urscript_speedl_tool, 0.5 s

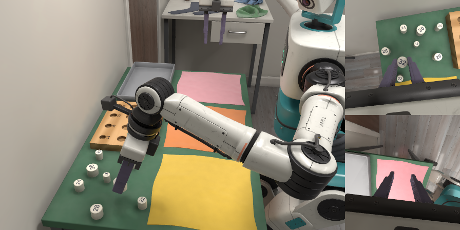R 167 470 1258, -1 100 -9, 99 0 -12, 50. L -121 559 558, -34 94 4, 12 0 99, 31. Base. Camera 1468, 0 55 83, 100 0 0

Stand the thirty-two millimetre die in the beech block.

speedl(in_tool([0.000, 0.000, 0.000, 0.00, 0.00, 0.00]), a=5) # right
rq_move(155) # right
speedl(in_tool([0.021, 0.110, -0.012, 0.00, 0.00, 0.00]), a=5) # left
rq_move(204) # left
set_base([0.000, 0.000, 0.000])
